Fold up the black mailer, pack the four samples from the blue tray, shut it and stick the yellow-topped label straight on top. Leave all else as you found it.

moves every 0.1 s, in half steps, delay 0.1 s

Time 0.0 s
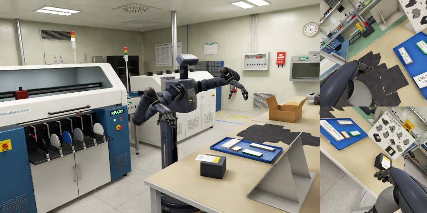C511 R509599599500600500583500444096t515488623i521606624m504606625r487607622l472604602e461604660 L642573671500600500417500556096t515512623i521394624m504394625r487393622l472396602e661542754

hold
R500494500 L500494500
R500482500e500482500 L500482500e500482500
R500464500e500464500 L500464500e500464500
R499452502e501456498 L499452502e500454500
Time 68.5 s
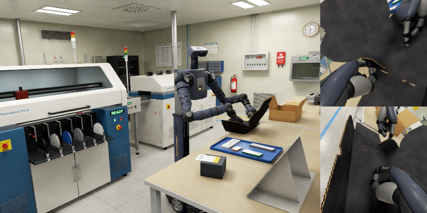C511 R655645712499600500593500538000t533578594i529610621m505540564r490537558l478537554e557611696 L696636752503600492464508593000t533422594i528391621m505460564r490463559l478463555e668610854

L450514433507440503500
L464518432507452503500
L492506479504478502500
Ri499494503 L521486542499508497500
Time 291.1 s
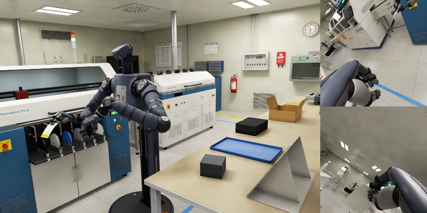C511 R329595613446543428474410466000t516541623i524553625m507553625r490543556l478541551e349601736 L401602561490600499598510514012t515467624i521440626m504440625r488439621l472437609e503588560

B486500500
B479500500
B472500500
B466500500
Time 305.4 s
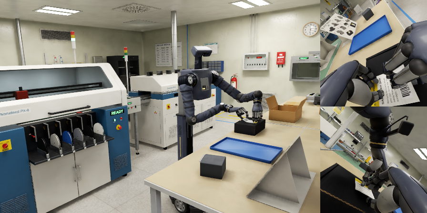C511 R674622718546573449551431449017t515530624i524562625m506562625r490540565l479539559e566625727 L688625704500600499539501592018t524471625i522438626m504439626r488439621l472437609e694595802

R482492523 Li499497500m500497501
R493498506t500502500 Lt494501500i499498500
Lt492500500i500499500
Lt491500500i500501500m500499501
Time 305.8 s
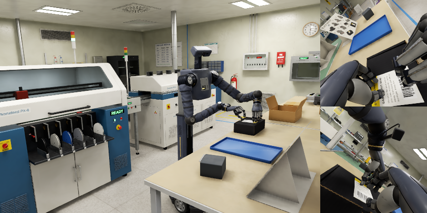C511 R671621721546573450552431449017t514530624i524562625m506562625r490540566l478539560e563626729 L688625705500600499539501592018t524470626i521436626m504438626r488439621l472437609e693595802

Lt489499500
Lt488498499i500501500
Lt488498498i500502499m501499500
R508506497 Lt490497498
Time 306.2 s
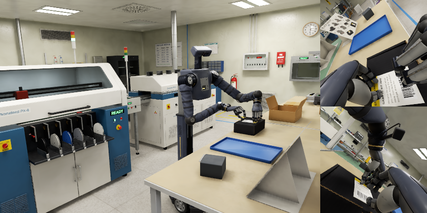C511 R671621721546573450552432449016t515531624i524562625m506562625r490540566l478539560e563626729 L688625704500600499539501592016t517469625i521437626m504439626r488439621l472437609e693595802

Lt493498499i500502500
L507526505t499499499i500502499m500499500
R505502498 Lt503494499i500505499m500502500
Lt505489497i500507498m500504499
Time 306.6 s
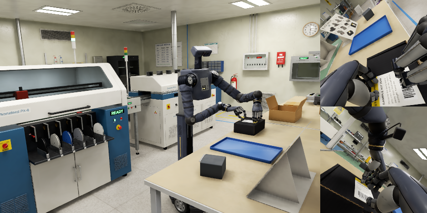C511 R671621721546573450552432448016t515531624i524562625m506562625r490540566l478539560e564626729 L688625704500600498539502592014t511467623i521438625m505439625r488439621l472437609e693595802

Lt505483495i499511497m500505498
R484492491e487498486 L503524512
R456474481 L497520523t500510503i500500501m499497501
R440468462 L487518529
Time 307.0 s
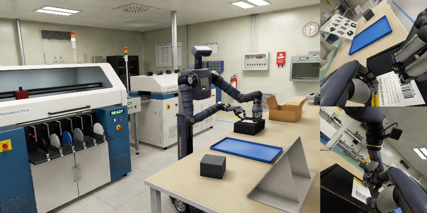C511 R669620720546573450552432448016t515531624i524562625m506562625r490540566l478539560e563626728 L688625705499600498539502592000t516453620i520443624m504444623r488439621l472437609e693596802

R438470441 L476518531i501496502
R443474426e440482442 L470518531
R443478419e437474434 L468518530t500503501i501496501m500498501
R444478417e434470435 L468518530
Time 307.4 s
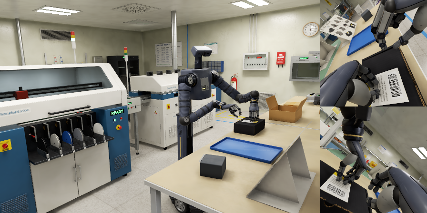C511 R655613706546573450552432449016t515531624i524562625m506562625r490540566l478539560e550624718 L683625710500600498539502592009t514465623i521442625m504440625r488439621l472437609e693597807

R446478418e433464439 L465518531i500496501m501499501
R446478418e431456442 L466518533t502503501i500496501
R445476420e428446443 L467516532t502503501
R460482442 L475516524
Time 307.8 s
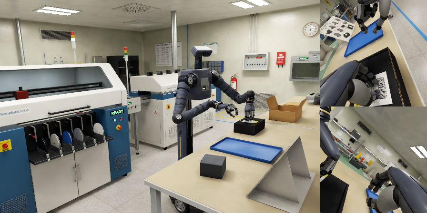C511 R643608688546573450552432449016t515531624i524562625m506562625r490540566l478539560e535615704 L676625716500600498539501592012t515466624i521439625m504440625r488439621l472437609e693600812

R485494474 L487516514m500499501
Li501498501
hold
Lt502502501
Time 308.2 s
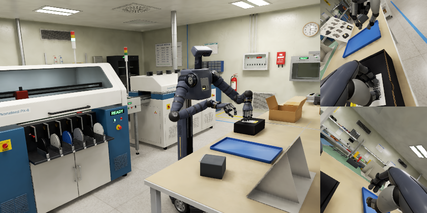C511 R639607683546573450552432448016t515531624i524562625m506562625r490540566l478539560e528610699 L674625717500600499539501592012t514466624i521439626m504440625r488439621l472437609e692601814

R500500500 Lm499499501
Li500499501
R499500502
R499500502 Li500499500
R500500500
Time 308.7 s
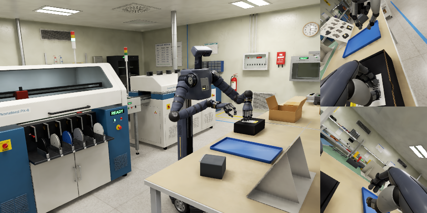C511 R639606683546573450552432448016t515531624i524562625m506562625r490540566l478539560e528610699 L674625717500600499539501592013t515467625i521439626m504440626r488439621l472437609e692601814

Li501500500m500499500
hold
L501500498500500500500
hold
hold
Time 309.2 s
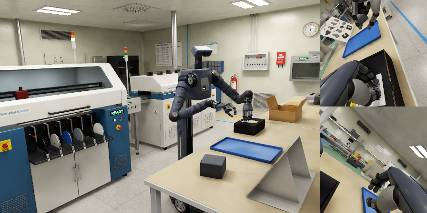C511 R639607683546573450552432448016t515531624i524562625m506562625r490540566l478539560e528610699 L674625717500600499539501592014t516467625i522439626m504439626r488439621l472437609e692600814

L501502503t499500500i499501500m500501500
hold
L501504503t499499499i499501499
R499498502 L499512506502500501500
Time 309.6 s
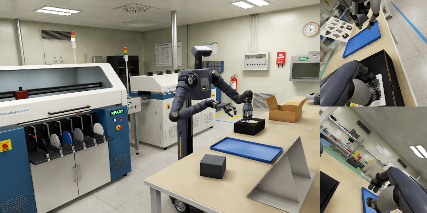C511 R639606683546573450552432448016t515531624i524562625m506562625r490540566l478539560e528610699 L674625717500600499539501592013t515467625i521439626m504440626r488439621l472437609e692601814

R497498503 L499516508
hold
hold
Lt501501501m501499500
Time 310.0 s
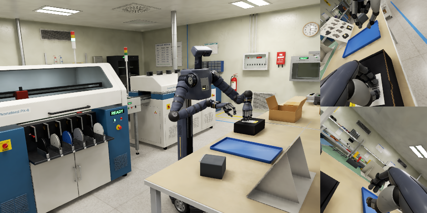C511 R638606684546573450552432448016t515531624i524562625m506562625r490540566l478539560e528610699 L674626718500600499539501592011t514466624i521440625m504440625r488439621l472437609e692601815

hold
Lt501510501i501491500m501490500r500492500l500492500
Lt501518501i501485500m500488500r500490500l500490500
Lt501520501i501484500m500485500r500490500l500490500
Lt501520501i500487500m500488501
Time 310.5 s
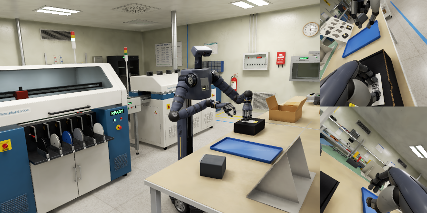C511 R638606684546573450552432448016t515531624i524562625m506562625r490540566l478539560e528610699 L674626718500600499539501592025t515471623i521431625m505431624r488431621l472429609e692601815

Lt501516501i500492500m500491501
R503500499 Lt500510501i500493500m500492501
Lt500493500i500503501m500499501
L501514503t501479496i499512499m500505500
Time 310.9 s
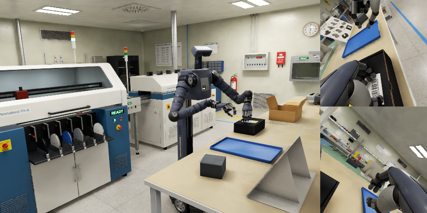C511 R638606684546573450552432449016t515531624i524562625m506562625r490540566l478539560e528610699 L674626718500600499539501592045t516481624i522420625m504423624r488427621l472425609e692601815

Lt502466490i499520497m500509499
L501514503503500499500t503469488i499520496m500510498
L506512502t498518504i500497501m500501501
L512510497i501489503m499498503
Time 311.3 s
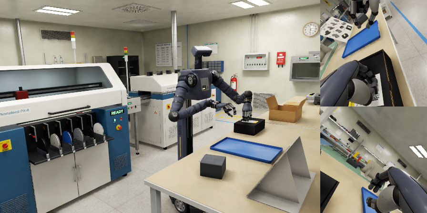C511 R638606683546573450552432448016t515531624i524562625m506562625r490540566l478539560e528610699 L673626718500600499539501592000t518449615i520439622m504431622r488427621l472425609e692601815

L519510491t498525507i501487504m499496504
L521512485t499512502i500489502m499496503
L525514482t499508502i500491502
L534516475t498506501m500495502
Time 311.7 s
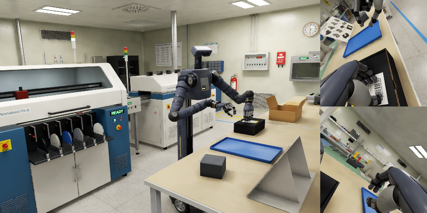C511 R638606684546573450552431449016t515531624i524562625m506562625r490540566l478539560e528610699 L676626716500600499539501592033t517478624i521429625m504430625r488427621l472425609e692600813

L540516472
L541516470i499496500m500495502
L541516470t497500500i499497500
L541516470t497499500i499498500
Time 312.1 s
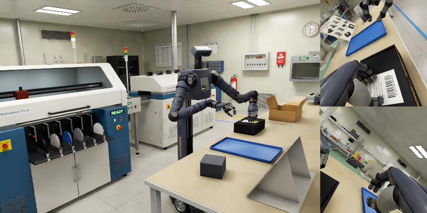C511 R638606684546573450552431449016t515531624i524562625m506562625r490540566l478539560e528610699 L683625710500600499539501592042t516483625i522424626m504428625r488427621l472425609e693598808

L537516474t497497500i499500500
L523516486i499501500
Lt497496500i499502500
Lt497496499i499503499m499495501
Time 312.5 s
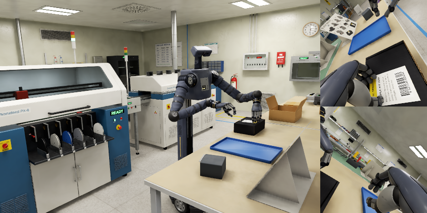C511 R638606684546573450552432449016t515531624i524562625m506562625r490540566l478539560e528610699 L688625706500600499539501592041t516482625i521424626m504428625r488427621l472425609e694595803

hold
R501496494t500493500i500508500m500507500 L508508501t497496499i500503500
R494480489t500488500i500513500m500512500 L511482505m499496502
R490466483 L516458520t499499500i501501500
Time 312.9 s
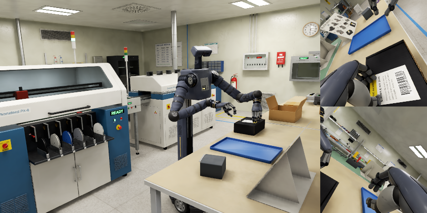C511 R638605683546573450552432448024t515527624i524566625m506567625r490540566l478539560e527609699 L689625706500600500539500592037t513478624i520427625m504425626r488427621l472425609e694595803

R486460483 L522448551t502501500m500502500
R485464489 L530454578m501504499
R493480497 L533464590
L534472593m500502499
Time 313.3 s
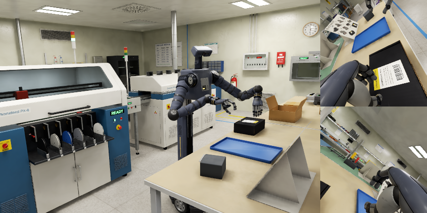C511 R635597680546573450552432449040t514519624i524575625m506574625r490540566l478539560e526606695 L694614718501600499539500592036t514478624i521428625m504426626r488427621l472425609e698592812

L536476594
L536474594
L534472593
L534472595
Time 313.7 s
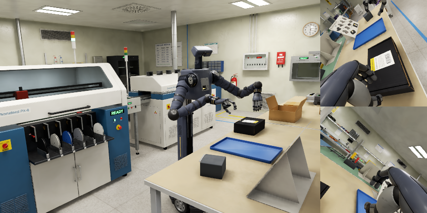C511 R635597680546573450552432448040t514519624i524575625m506574625r490540566l478539560e526605694 L702609739501600499539500592036t515478624i521428625m504428625r488427621l472425609e702589831

L535474595
L530478578
L516488539
hold
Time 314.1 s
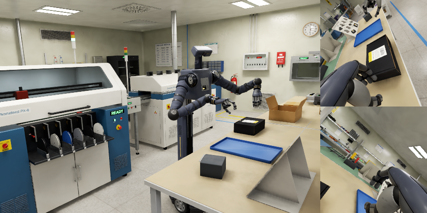C511 R635597680546573450552432449040t514519624i524575625m506574625r490540566l478539560e526605694 L709603758501600499539500592036t515478624i521428625m504428625r488427621l472425609e701583849

L501500498
hold
hold
hold
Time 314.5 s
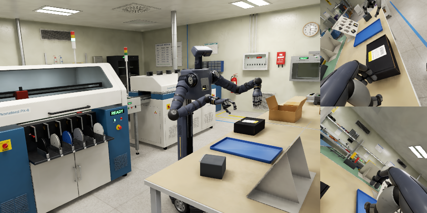C511 R635597680546573450552432448040t514519624i524575625m506574625r490540566l478539560e526606695 L709603758500600500539500592036t515478624i521428625m504428625r488427621l472425609e701582850

R500500500
hold
hold
hold
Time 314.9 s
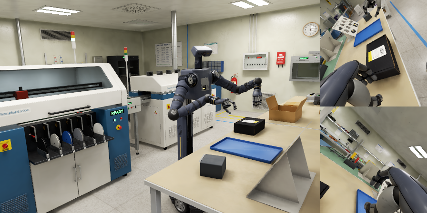C511 R635597680546573450552432448040t514519624i524575625m506574625r490540566l478539560e526606695 L709603758500600500539500592036t515478624i521428625m504428625r488427621l472425609e701582850

hold
hold
hold
hold
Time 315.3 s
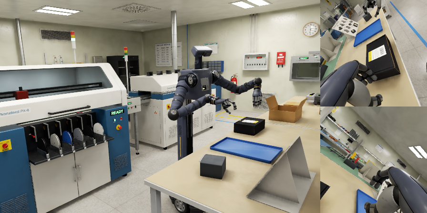C511 R635597680546573450552432448040t514519624i524575625m506574625r490540566l478539560e526605695 L709603758500600500539500592036t515478624i521428625m504428625r488427621l472425609e701582850

hold
hold
hold
hold
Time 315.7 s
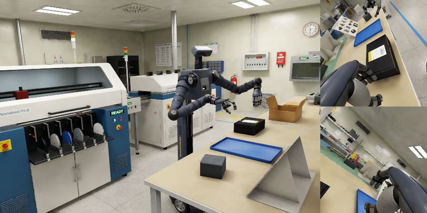C511 R635597680546573450552432448040t514519624i524575625m506574625r490540566l478539560e526605695 L709603758500600500539500592036t515478624i521428625m504428625r488427621l472425609e701582850

done
